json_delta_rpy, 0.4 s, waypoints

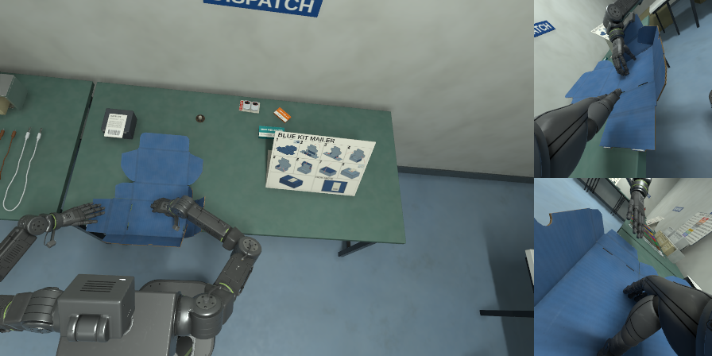R 454 19 813, 2 3 -100, 24 97 3, 81, tips 13 -11 103, 18 89 104, 3 90 105, -11 91 102, -24 88 85. L 389 318 843, 5 -7 -100, -57 81 -9, 25, tips 47 -87 63, 23 -121 81, 3 -129 86, -15 -122 82, -33 -101 74. Base. Camera 96 -260 2227, 36 -10 -93, 3 -99 12

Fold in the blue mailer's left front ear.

{"right": {"position": {"x": -0.7, "y": -0.6, "z": -11.5}, "rotation": {"roll": -1.8, "pitch": 1.1, "yaw": 0.1}, "thumb": {"thumb_x": -0.8, "thumb_y": 2.6, "thumb_z": 0.9}, "index": {"index_x": 0.1, "index_y": 0.6, "index_z": 0.0}, "middle": {"middle_x": -0.2, "middle_y": 1.7, "middle_z": 1.2}, "ring": {"ring_x": 0.0, "ring_y": 0.2, "ring_z": 0.0}, "little": {"little_x": 0.0, "little_y": 0.0, "little_z": 0.2}}, "left": {"position": {"x": -29.0, "y": 3.9, "z": -11.4}, "rotation": {"roll": -1.5, "pitch": -1.4, "yaw": 2.0}, "grip": 0.30, "thumb": {"thumb_x": -0.3, "thumb_y": -0.2, "thumb_z": -0.4}, "index": {"index_x": 0.0, "index_y": 1.0, "index_z": -0.3}, "middle": {"middle_x": 0.0, "middle_y": 0.3, "middle_z": 0.0}, "ring": {"ring_x": 0.5, "ring_y": 0.7, "ring_z": 0.6}, "little": {"little_x": -0.4, "little_y": -1.8, "little_z": -2.6}}}
